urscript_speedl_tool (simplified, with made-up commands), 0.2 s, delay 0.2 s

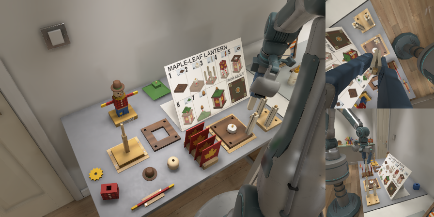R 325 576 613, 0 100 1, -25 1 -97, 19. Base. Camera 852, 0 73 68, 100 1 0

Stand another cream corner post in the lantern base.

speedl(in_tool([-0.087, 0.069, 0.235, 0.00, 0.00, -1.22]), a=5)
rq_move(228)
set_base([0.000, 0.000, 0.00])
